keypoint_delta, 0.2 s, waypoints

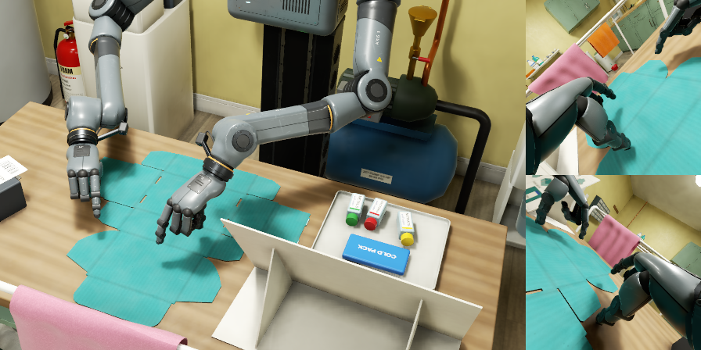R -331 960 1039, 8 87 -49, 13 -50 -86, 56, tips 17 -2 124, 28 96 125, 6 44 75, -13 40 67. L -133 946 954, -14 98 -16, 65 21 73, 55, tips 17 2 124, 28 -96 125, 6 -44 75, -13 -41 67. Base. Camera 1001, 2 64 77, 100 -3 0

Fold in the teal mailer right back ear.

R502505503499498497498503504t500504500i500496500m500500500r500500500 L498518503498499496504502503t500496500i500504500m500500501r500500500 B500500500
